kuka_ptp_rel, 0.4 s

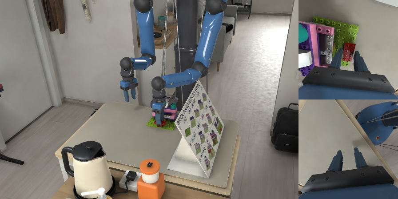R joints 0 -10 122 0 -112 -61, 363 -215 98, 0 0 -100, -87 49 0, 37. L joints -27 13 88 0 -101 -61, 469 15 54, 1 0 -100, 100 4 1, 37. Torso joints 735. Base. Camera 1712 520 938, -79 -36 -49, -38 92 -6

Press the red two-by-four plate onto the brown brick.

L: PTP_REL {A1 0.08, A2 -1.19, A3 14.20, A4 -0.09, A5 -5.24, A6 -0.12}
L: GRIP(69.7)
